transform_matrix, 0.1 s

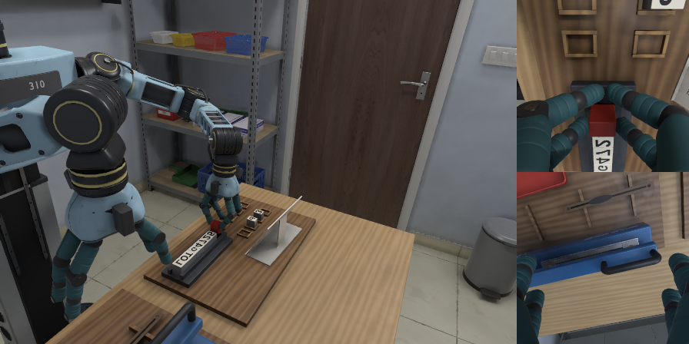R 590 -172 281, 0 0 -100, 21 98 0, 112, tips 19 -66 131, 19 66 131, -19 66 131, -19 -66 131. L 463 249 73, 0 -11 -99, 100 4 0, 0, tips 19 9 128, 19 -7 127, -19 -19 131, -19 18 131. Base. Camera 915 -397 623, -42 78 -46, 87 49 5
right matrix: -0.978 0.207 -0.004 0.590 0.207 0.978 -0.001 -0.172 0.004 -0.002 -1.000 0.281; gripper: 0.112; thumb: 0.019 -0.066 0.131; index: 0.019 0.066 0.131; middle: -0.019 0.066 0.131; ring: -0.019 -0.066 0.131
left matrix: -0.037 0.999 -0.001 0.463 0.993 0.037 -0.111 0.249 -0.111 -0.005 -0.994 0.073; gripper: 0.000; thumb: 0.019 0.009 0.128; index: 0.019 -0.007 0.127; middle: -0.019 -0.019 0.131; ring: -0.019 0.018 0.131
base: 0.000 0.000 0.000

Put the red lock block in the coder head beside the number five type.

right matrix: -0.978 0.207 -0.004 0.590 0.207 0.978 -0.001 -0.172 0.003 -0.002 -1.000 0.281
left matrix: -0.036 0.999 0.001 0.463 0.993 0.036 -0.113 0.243 -0.113 -0.003 -0.994 0.069; middle: -0.019 -0.007 0.126; ring: -0.019 0.007 0.126
